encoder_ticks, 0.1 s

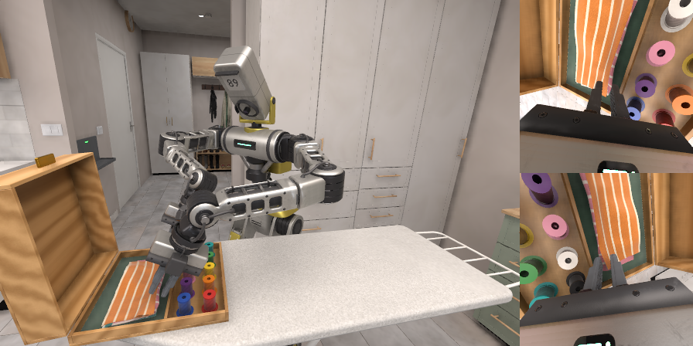R joints 91 -11 -104 70 66 -82 30, 507 97 932, 48 -14 -87, 70 -53 47, 16. L joints 82 45 -89 77 93 -58 -98, 593 211 932, 33 -34 -88, -70 54 -47, 16. Torso joints 420. Base. Camera 789 643 1310, -74 -62 -26, -64 77 2
3088,1924,864,2842,2804,1117,2388,16,2984,2560,1040,2929,3104,1393,931,16,420,0,0,2048

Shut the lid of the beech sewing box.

3094,1919,871,2845,2809,1107,2391,16,2989,2571,1043,2944,3104,1386,935,16,420,0,0,2048
